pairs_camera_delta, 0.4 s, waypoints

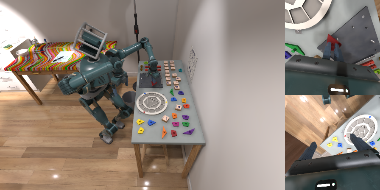R -146 -40 1030, 4 71 70, 53 -61 59, 110. L 105 -127 1399, 7 67 74, -56 -59 59, 12. Base. Camera 967, -4 -71 -70

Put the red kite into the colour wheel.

R: position x=+0 y=+0 z=+0 | L: position x=-30 y=+103 z=-103 rotation rx=+1.5 ry=+4.9 rz=+4.2 grip=-11 | base forward=+0 left=+0 turn_left=+0.0
